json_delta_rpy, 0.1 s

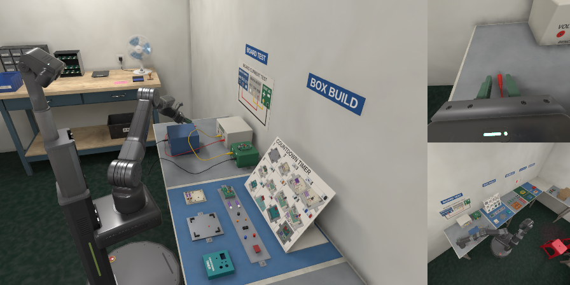R 649 512 889, 80 -16 -58, -20 -98 0, 30. Base. Camera -101 -1027 1715, 45 74 -50, 86 -52 1

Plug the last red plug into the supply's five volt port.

{"arm": {"position": {"x": 3.0, "y": -1.1, "z": -5.4}, "rotation": {"roll": -0.1, "pitch": 0.1, "yaw": 0.3}}}
